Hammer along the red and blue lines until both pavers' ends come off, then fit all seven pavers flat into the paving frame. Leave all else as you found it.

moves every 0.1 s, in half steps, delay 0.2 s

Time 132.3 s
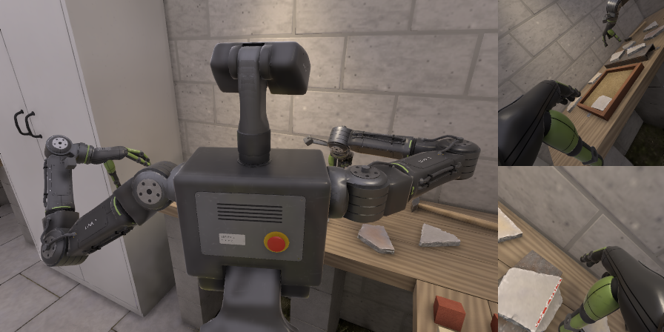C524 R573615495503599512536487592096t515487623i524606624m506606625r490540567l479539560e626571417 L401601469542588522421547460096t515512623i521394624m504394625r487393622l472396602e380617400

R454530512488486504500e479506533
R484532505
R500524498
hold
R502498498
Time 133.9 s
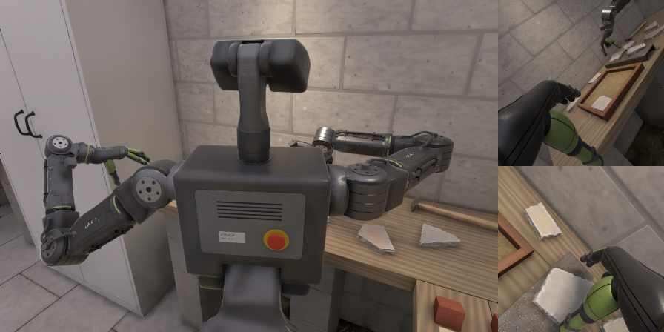C524 R560623498500600500523500597096t515487623i524606624m506606625r490540567l479539560e619572429 L401601469542588522422547460096t515512623i521394624m504394625r487393622l472396602e381617400

R500534496
R502532498
R502528498
R502516498
hold
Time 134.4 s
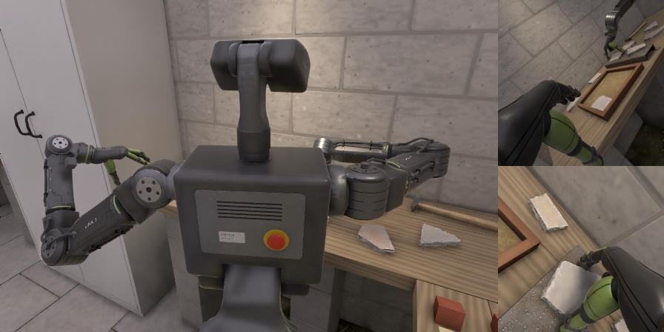C524 R559633497500600500523500597096t515487623i524606624m506606625r490540567l479539560e618577430 L401601469542588522422547460096t515512623i521394624m504394625r487393622l472396602e381617400

hold
Rt500510501i500495501m500494500
hold
Ri500494501m500494500
Rt500501500i500494500m500494500
Rt500499501m500499501
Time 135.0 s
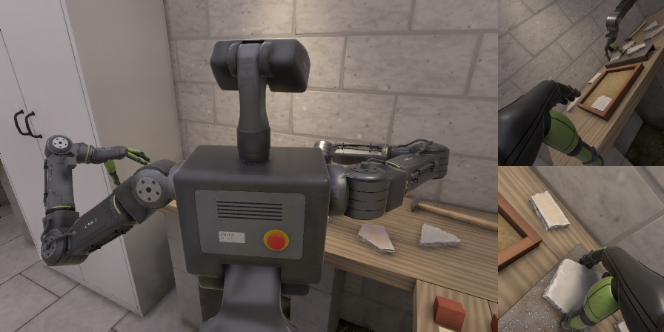C524 R559634497500600500523500597091t515495624i524601625m506601625r490540567l479539560e618578430 L401601469542588522422547460096t515512623i521394624m504394625r487393622l472396602e381617400

Ri500496500
Ri500495500
Ri500499500
Rt500517502i500493501m500493500r500500498l500500498
Rt501533501i499486501m500485499r500500497
R502496498t502545498i499479500m500479498l501500497
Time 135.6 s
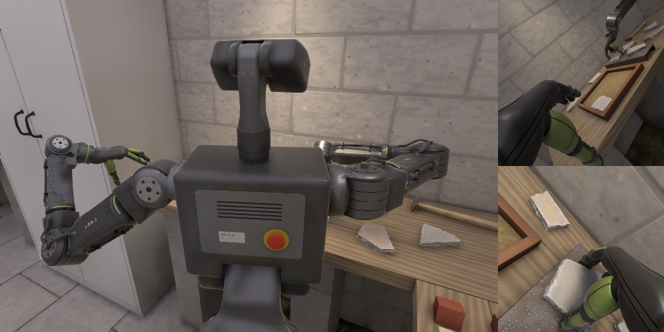C524 R559634497500600500523500597089t515493624i524595625m506600626r490540567l479539560e618578430 L401601470542588521422547460096t515512623i521394624m504394625r487393622l472396602e381617400

R502482500i498478501r500500497l501501497
R500462500i498477500m500478498r500500497
R496436498t501541497r500500497l501500498e500466506
R488422494r500500497l500500498e492456508
R460432489
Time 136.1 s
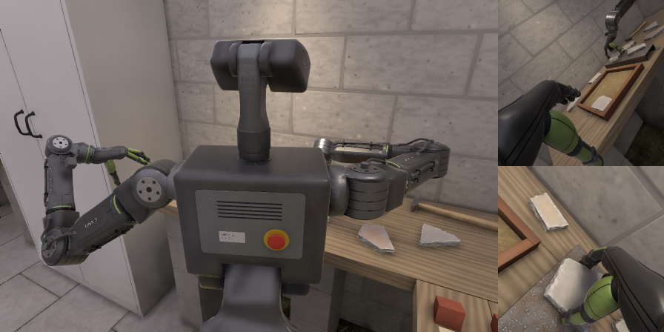C524 R559631497500600500523500597083t516498625i524595625m506599626r490540562l479540556e618577430 L401601470542588521422547459096t515512623i521394624m504394625r487393622l472396602e381617400

R429454483r500501497l500500498
R409476479
R403490477500502500500i499477500r500501497l500501498
R403496475
R403496475e420494559
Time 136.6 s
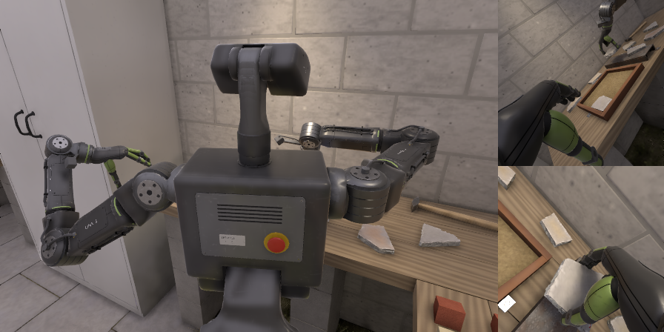C524 R545618494500600500523500597083t516498625i524595625m506599625r490541559l479540553e611569438 L401600470542588522421547460096t515512623i521394624m504394625r487393622l472396602e380618400

R403494475r500501499l500501499e414492555
R403494475e412492549
R403496477e408496543
R407500477r500502499e407496535
R423510479
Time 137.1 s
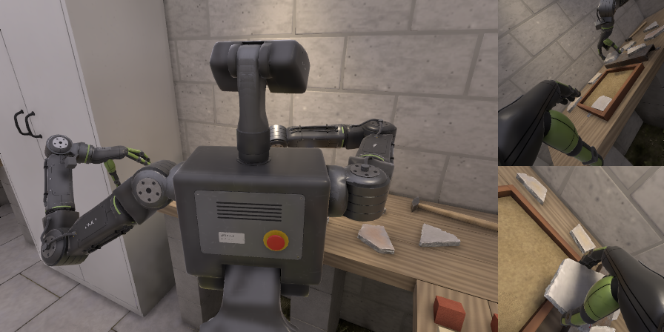C524 R518618488500600500524500597083t516498625i524594625m507599625r490542556l478541551e590568453 L401601470542588521422547459096t515512623i521394624m504394625r487393622l472396602e380617400

R443526482
R468538489
R486548495
R496544498
R500534498
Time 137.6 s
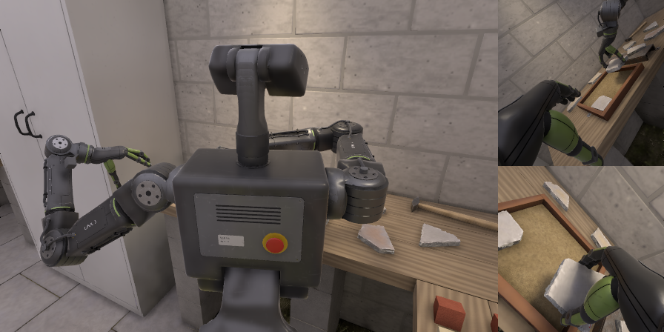C524 R500624483500600500524500597083t516498625i524594625m507599625r490543556l478542551e571571459 L401601470542588522422547460096t515512623i521394624m504394625r487393622l472396602e380618400

R502516498
hold
hold
hold
hold
hold
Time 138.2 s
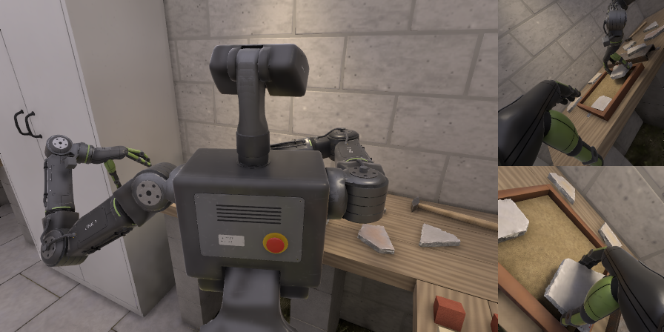C524 R499632483500600500524500597083t516498625i524594625m507599625r490543556l478542551e570576459 L401601470542588521422547460096t515512623i521394624m504394625r487393622l472396602e380618400

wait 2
R502502494500502500500
R502510492
R502516492
R502514496
R504508494
R506500490
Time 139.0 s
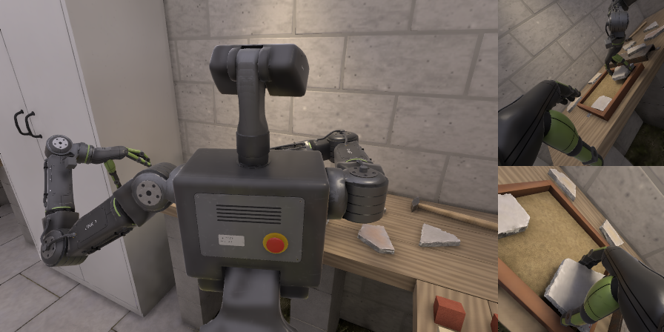C524 R499635482500600500525500597083t516498625i524594625m507599625r490543556l478542551e570578459 L401601470542588521422547460096t515512623i521394624m504394625r487393622l472396602e380618400

R505496486
R505496486
hold
R502498492t501530500i498482501m499482500
Rt500510501i499494501m499494500
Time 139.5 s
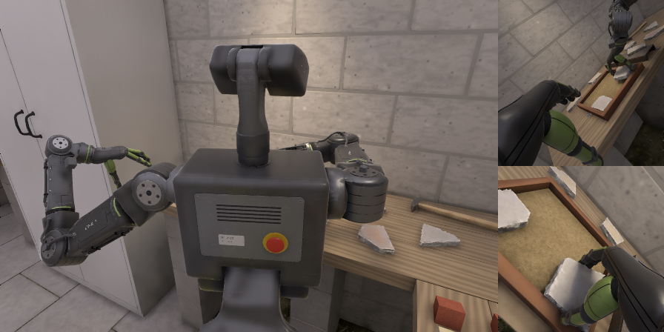C524 R500636480499600500525500597083t516499625i525595625m507599625r490543556l478542551e571579459 L401601470542588521422547459096t515512623i521394624m504394625r487393622l472396602e380618400

Rt500499500i500501500m500501500
Rt500496500i500503500m500503500
Rt500496500i500503500m500503500
Rm500501500
R502496498t499498499i500503500m500499500r500499502l500500502
R502482498t499498499i499503500m500499500r500498506l500499503
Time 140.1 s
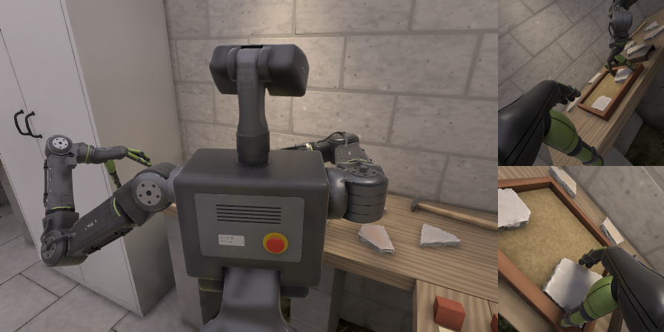C524 R500636480500600500525500597091t516495625i525599625m507603625r490543556l478542551e571579459 L401601469542588521422547460096t515512623i521394624m504394625r487393622l472396602e380618400

R502462498i499502500r500498504l501497505
R504440498t499498500r500498506l501498505
R510426496500498500500t499505500i500494500m500495500r500499506l501499506e508454498
R530426491500488500500
R553436484500478500500t500505500i500495500l500500502
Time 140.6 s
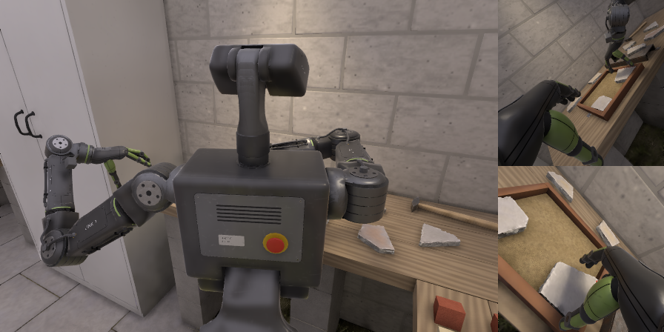C524 R500629479500600500525500597095t515492624i524603625m507602625r490541561l479539556e571576459 L401601470542588521422547460096t515512623i521394624m504394625r487393622l472396602e380618400

R577460475500468500500t500503500
R593482469500460500500t500512501i500494501m499493500r500500498l500500498
R599494466500458500500t500500501i500499500m500498500r499500500l501500500
R601496466498456500500t500498500m500499500e631506403
R599496466498456500500t500494499r500500501l500500501e628508383
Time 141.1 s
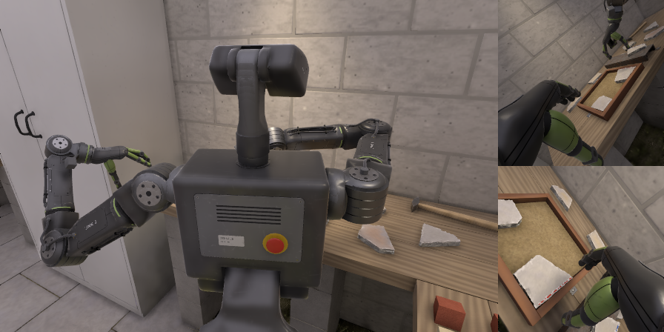C524 R516615475500600500502500600080t515500625i524595626m507596625r490541566l478539559e593568451 L401601470542588522422547460096t515512623i521394624m504394625r487393622l472396602e380618400

R599496466500458500500e613508368
R599498466500458500500
R601498466498456500500
R601498468498456500500
R601496468500456500500
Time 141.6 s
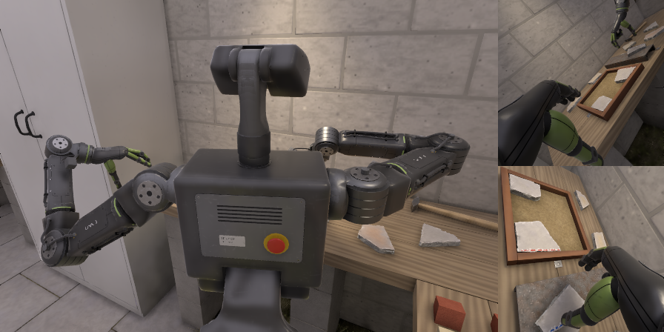C524 R542615466500600500462500593082t515498624i524595625m507595625r490540566l478539560e625571419 L401601469542588522422547460096t515512623i521394624m504394625r487393622l472396602e380618400

R601496468500456500500
R601498468500456500500
R601498468500456500500
R599498468500456500500
R599498470500454500500
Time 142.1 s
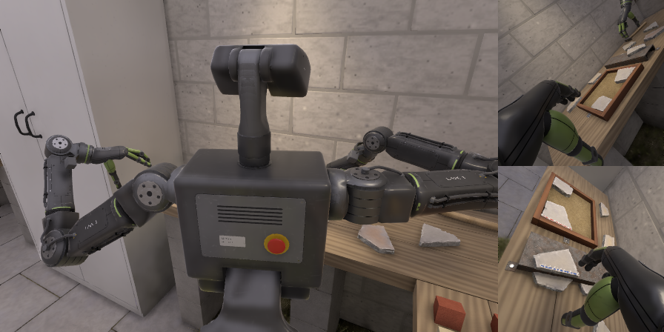C524 R569614458499600500429499570082t515498624i524595625m507595625r490540566l478539560e634574383 L401600469542588522422547460096t515512623i521394624m504394625r487393622l472396602e380618400

R597498470498456498500
R587498473498460498500
R575498475500464500500
R555500482500474500500
R536500491498484498500
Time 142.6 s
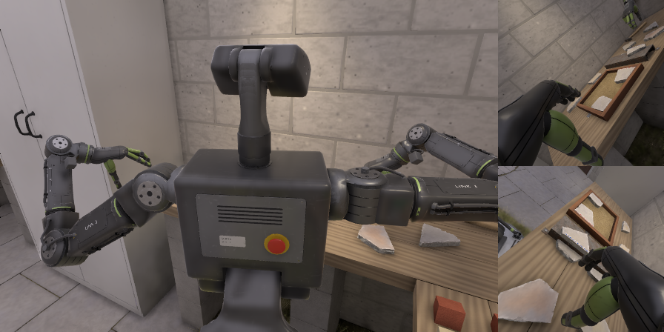C524 R595613450499600500408499538082t515498624i524595625m507595625r490540566l478539560e634574371 L401600469542588522422547460096t515512623i521394624m504394625r487393622l472396602e380618400

R516498497498490498500
R504498500
hold
hold
hold
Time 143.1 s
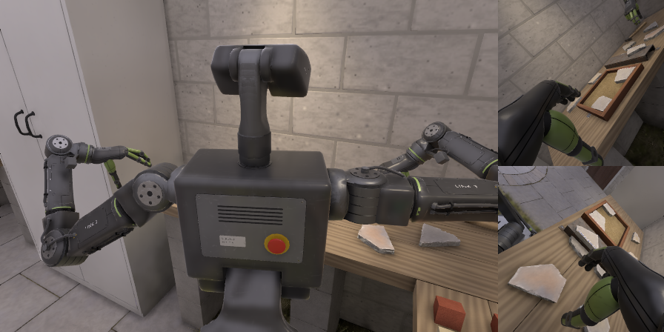C524 R604613447499600500403499524082t515498624i524595625m507595625r490540566l478539560e634574371 L401600469542588522422547460096t515512623i521394624m504394625r487393622l472396602e380618400

hold
R500502504
hold
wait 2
R500496500 L500494500
R500484500e500486498 L500482500e500484500
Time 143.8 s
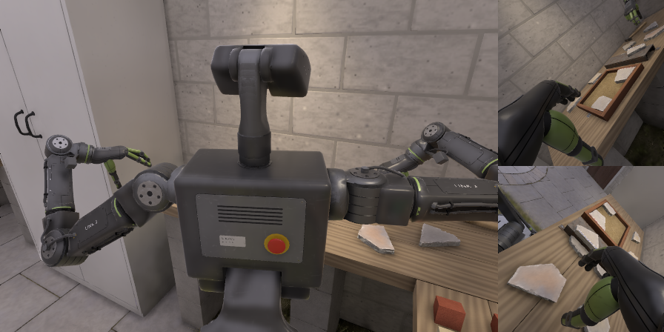C524 R604614447500600500403500524082t515498624i524595625m507595625r490540566l478539560e634574371 L401600469542588522422547460096t515512623i521394624m504394625r487393622l472396602e380618400

R500466500e500468500 L500466500e500468500
R500452502e500458500 L500454500e498456502
R500452500e500460500 L500452502e498456502
R500454500e500462500 L500454502e498456502
R500460500e500460500 L502458500e500460500
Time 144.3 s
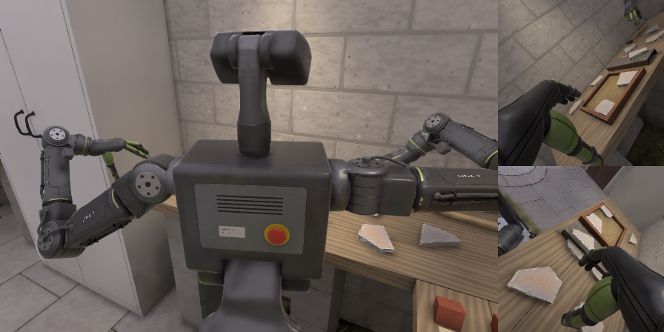C524 R604606447500600500403500524082t515498624i524595625m507595625r490540566l478539560e634569371 L401592469542588522421547460096t515512623i521394624m504394625r487393622l472396602e379612401

R500462500e500460500 L502460500e502462500
R500460500e500458500 L500460500e500460500
R502458502e500460500 L500460500e500460500
R500470500e500462498 L500470500e504464496
R500484500e500472498 L500484500e504478496
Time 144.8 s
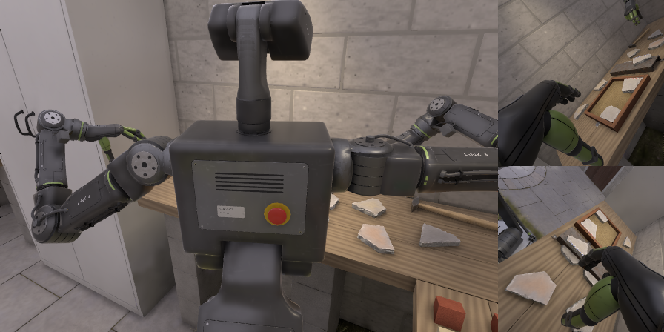C524 R604594447500600500403500524082t515498624i524595625m507595625r490540566l478539560e634558371 L401581469542588522421547460096t515512623i521394624m504394625r487393622l472396602e379600401

hold
hold
hold
hold
hold
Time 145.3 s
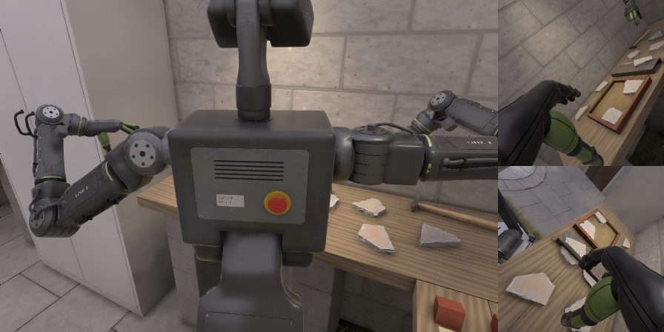C524 R604592447500600500403500524082t515498624i524595625m507595625r490540566l478539560e634552371 L401578469542588522421547460096t515512623i521394624m504394625r487393622l472396602e380596400

B501506501
B502517502
B504529503
B506540504
R488494504500500498500 B508549505
B508556506
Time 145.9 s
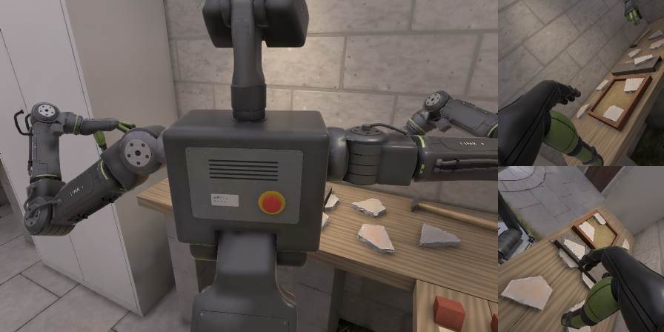C524 R599592449499600500403499524082t515498624i524595625m507595625r490540566l478539560e628552374 L396578470541589522421546459096t515512623i521394624m504394625r487393622l472396602e373596402

L500500502 B508559507
B508558507
B508554506
B507548505
B506540505
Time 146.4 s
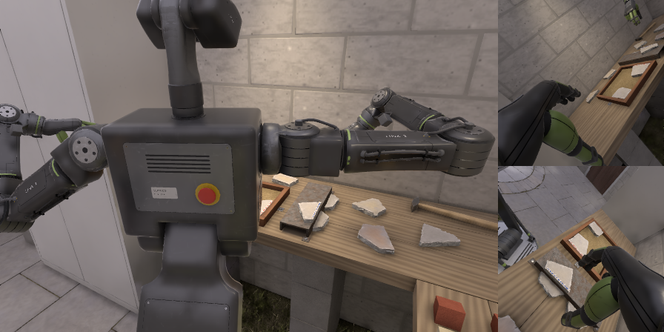C524 R566591460500600500402500522082t515498624i524595625m507595625r490540566l478539560e599552385 L363579477541588523423547457096t515512623i521394624m504394625r487393622l472396602e344596407

B504529504
B503517502
hold
hold
hold
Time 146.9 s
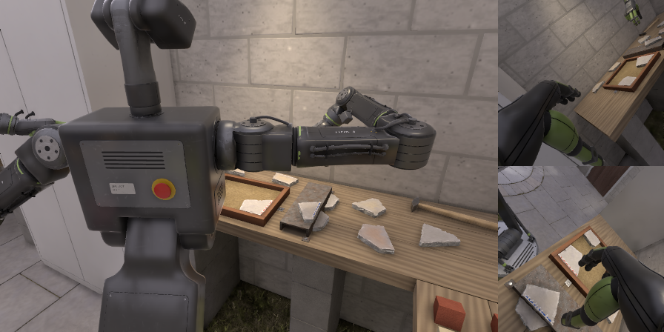C524 R546591467500600500402500520082t515498624i524595625m507595625r490540566l478539560e580552392 L343579480541588523424547456096t515512623i521394624m504394625r487393622l472396602e325596410

hold
hold
hold
hold
hold
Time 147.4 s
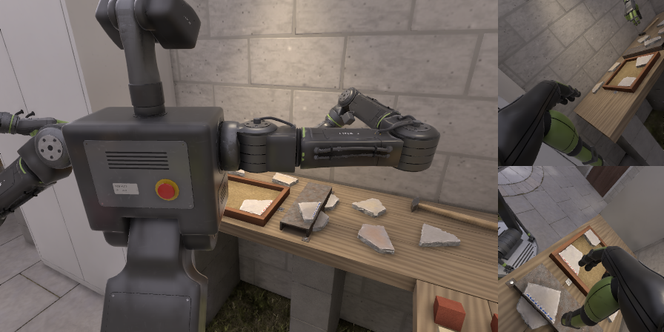C524 R548592467500600500402500520082t515498624i524595625m507595625r490540566l478539560e581552392 L344578480541588523423547456096t515512623i521394624m504394625r487393622l472396602e326596410

hold
R502518498
R500540498
R500566498
R502586496
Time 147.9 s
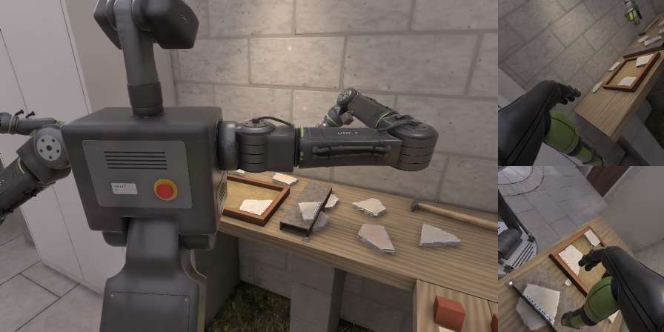C524 R547593467500600500402500520082t515498624i524595625m507595625r490540566l478539560e580552392 L344578480541588523423547456096t515512623i521394624m504394625r487393622l472396602e325596410

R502600496
R502602496
R502590496
R502574496
R500556498
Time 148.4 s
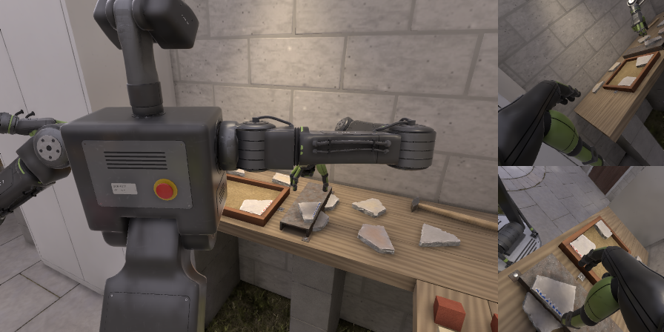C524 R547617466500600500402500520082t515498624i524595625m507595625r490540566l478539560e580553393 L344578480541588523423547456096t515512623i521394624m504394625r487393622l472396602e325596410

R500540498
R500532498
R500528500t500506500i500495500m500495500
R500516502
Ri500495500m500495500
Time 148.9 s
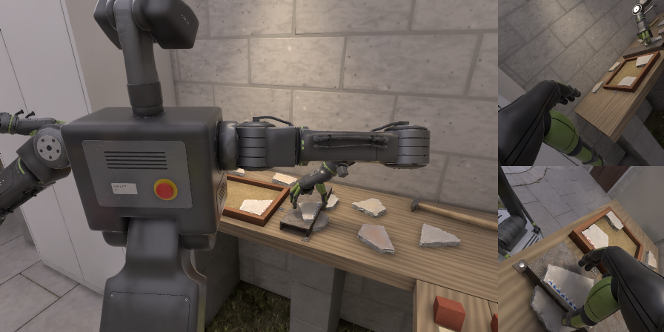C524 R548632466500600500402500520082t515498624i524595625m507595625r490540566l478539560e581555396 L344578480541588523423547456096t515512623i521394624m504394625r487393622l472396602e325596410

Rt500505500i500495500m500495500
Rt500505500i500495500m500495500
Rt500505500i500495500m500495500
Rt500505500i500495500m500495500
Rt500505500i500495500m500495500
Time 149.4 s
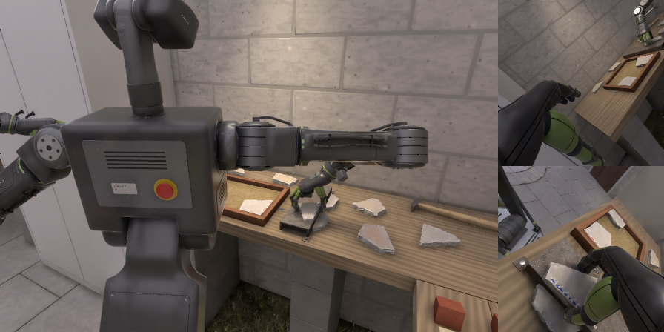C524 R548634466500600500402500521066t515506624i524587625m506588625r490540566l478539560e581555397 L344578480541588523423547456096t515512623i521394624m504394625r487393622l472396602e325596410

Rt500505500i500495500m500499500
Rt500499500i500495500
Rt500499500i500495500
Rt500501500i500499500
Rt501516499i499494500m500492499r500500499l501500499
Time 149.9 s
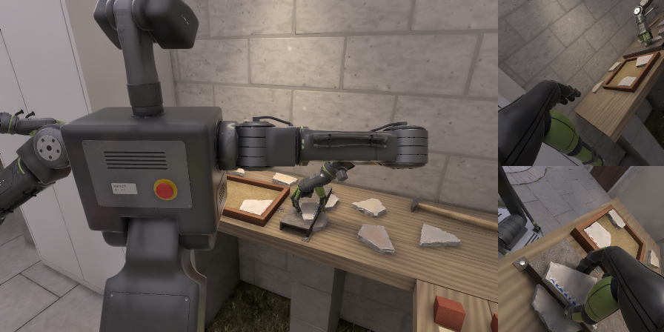C524 R548634466500600500402500521057t515510624i524580625m507585626r490540566l478539560e581555397 L344578480541588523423547456096t515512623i521394624m504394625r487393622l472396602e325596410

Rt502531495i499487498m499485497r500500497l501500497
R500496498t503541489i498480496m499480495
R500480500r500500497
R500458502t503540488i498478495m500478494r500500497l501500497
R498434504500504500500
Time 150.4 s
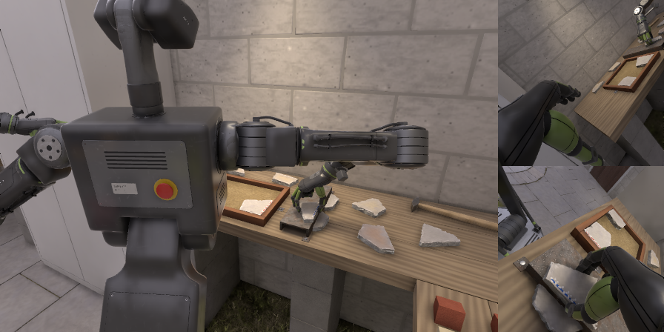C524 R548634466500600500402500521052t515513624i523579625m506583625r490540563l479539557e581555397 L344578480541588523423547456096t515512623i521394624m504394625r487393622l472396602e325596410

R492424508500512500500r500500497
R487438520500526500500m499478494r500500497l500500498
R481462531500538500500
R477482539500548498500
R474494543500554498500r499501498l500501498
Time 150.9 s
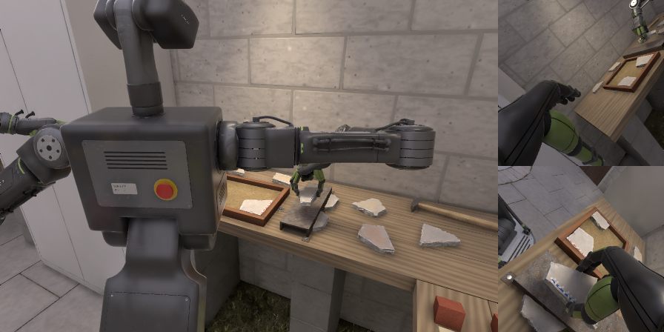C524 R546619469500600500406500534052t516514624i524578625m507583625r491540559l479539554e580553392 L344578480541588523423547456096t515512623i521394624m504394625r487393622l472396602e326596410

R472498545502558500500
R472498545502560500500
R472498543500560500500
R472498543500560500500t502540488r500502499l500501499
R472496545500560500500
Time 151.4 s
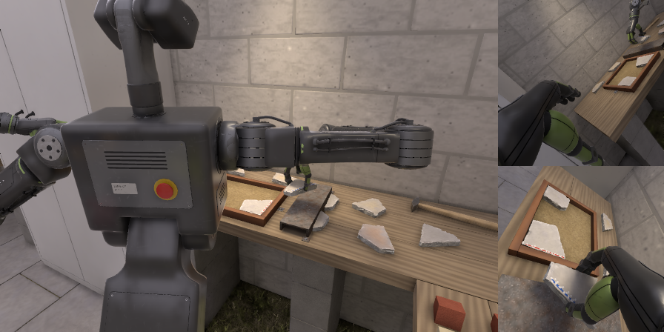C524 R539618480501600500435500576052t516514624i524578625m506583625r490541557l479540552e581553394 L344578480541588523423547456096t515512623i521394624m504394625r487393622l472396602e325596410

R472496547502560500500
R472496547502560500500e498510562
R474496545502560500500e491508574
R474494547502560498500e487510583
R474498545502560498500e481514589
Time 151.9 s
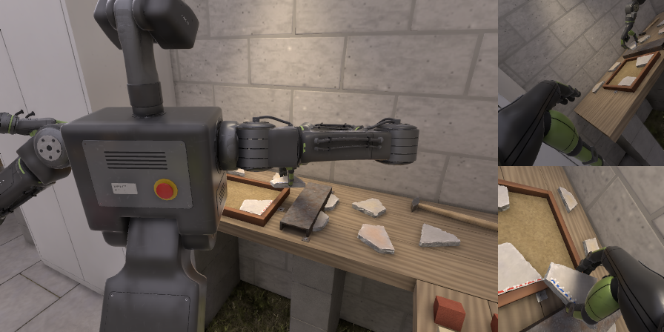C524 R531618493500600500484500599052t515514624i524578625m507583625r490543556l478541551e580556406 L344578480541588523423547456096t515512623i521394624m504394625r487393622l472396602e325596410

R474498545502560500500
R474496545500560500500
R473496541500558500500
R475500539502554500500
R479510533500544500500
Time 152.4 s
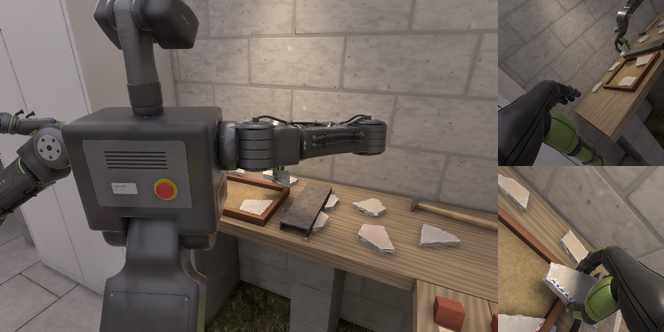C524 R523618505500600500538500592052t515514624i524578625m507583625r490543556l478541551e574560430 L344578480541588523423547456096t515512623i521394624m504394625r487393622l472396602e325596410

R485522525500536500500
R493538514500524500500
R496550506500512498500e481520521
R500548500e488516510
R502538498
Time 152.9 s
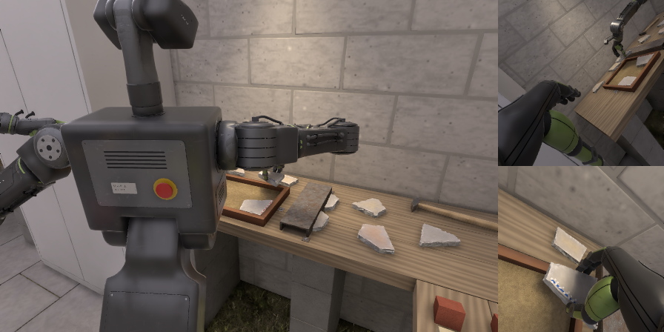C524 R519625512500600500567500574052t515514624i524578625m507583625r490543556l478541551e564566446 L344579480541588523423547456096t515512623i521394624m504394625r487393622l472396602e325596410

R502520496
R500504498
hold
hold
hold
hold
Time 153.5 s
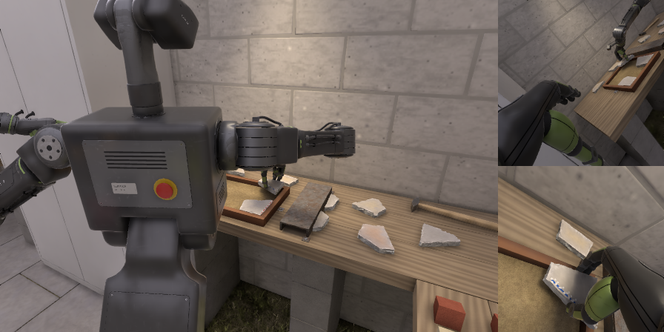C524 R518632512501600500567500574052t515514624i524578625m507583625r490543556l478541551e562569447 L344578480541588523423547456096t515512623i521394624m504394625r487393622l472396602e325596410

R502494496
hold
hold
R502496498
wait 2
R496504500500502500500
R494512502500504500500
R494516500
R500516500
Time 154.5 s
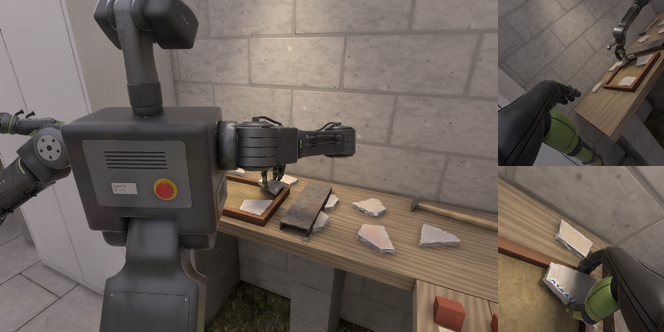C524 R518632512501600500568500574052t515514624i524578625m507583625r490543556l478541551e562569448 L344578480541588523423547456096t515512623i521394624m504394625r487393622l472396602e325596410

R506510500
R512502500
R514498501
R512498502
hold
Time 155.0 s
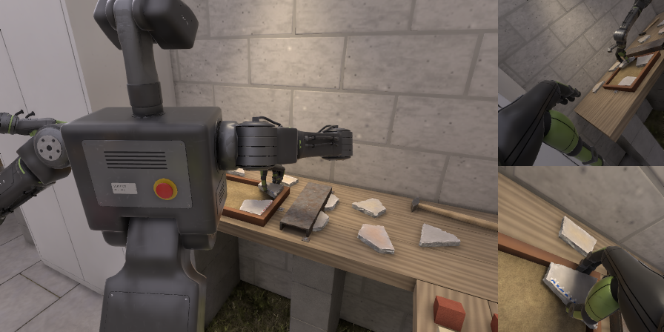C524 R518636513501600500568500573052t515514624i524578625m507583625r490543556l478541551e561571448 L344578480541588523423547456096t515512623i521394624m504394625r487393622l472396602e325596410

R506498498t502531493i499484497m499484496
Rt501511499i500495499m500494499
Rt500499500i500501500m500501500
Rt500497500i499504500m500503500
Rt499496499i499506500m500506500
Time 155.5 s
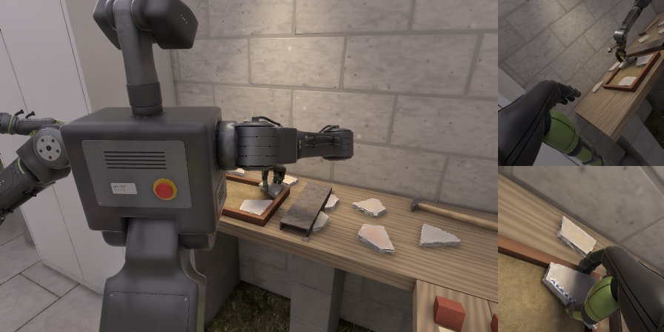C524 R519636514500600500568500573053t515512624i524578625m507583625r490543556l478541551e561571448 L343579480541588523423547456096t515512623i521394624m504394625r487393622l472396602e325596410

Rt499491499i500511500m500511500r500500503l500500503
Rt500494500i500507500m500505500r500499504l500499503
Rt500497500m499499500r500498507l501498506
R502496498t500502501r500499504l500499504
R502486498t500502500r500501504l500500503
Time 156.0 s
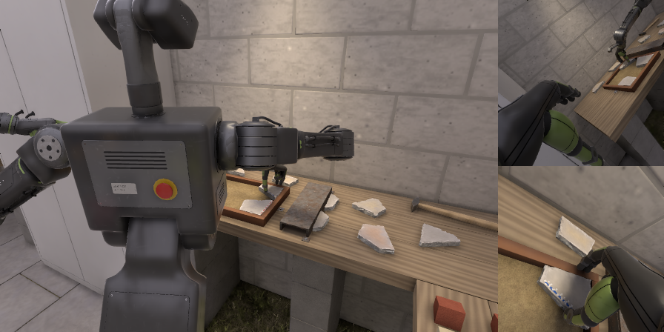C524 R520636514501600500569500573072t515503624i524588625m507592626r490542558l478541553e561571447 L344578480541588523423547456096t515512623i521394624m504394625r487393622l472396602e325596410

R502470498m500499500r500500502l500500502
R502452498r500500502
R502440498l501500502e506470502
R500436500r500499501e504468504
R500438498r500499501l501500501e504472502
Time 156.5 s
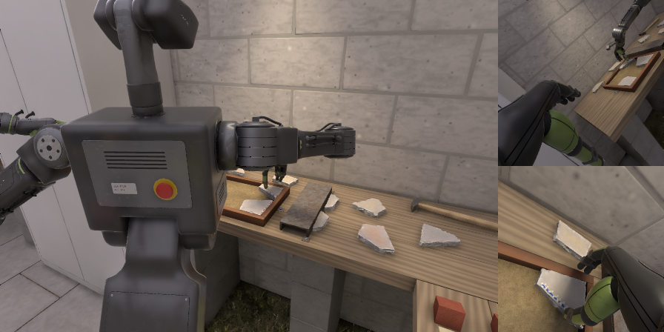C524 R520630514501600500569500573068t515505624i523588625m506588626r490541564l478539558e562569447 L344578480541588523423547456096t515512623i521394624m504394625r487393622l472396602e325596410

R500450498r500499501
R502466498
R502482498
hold
R502498498
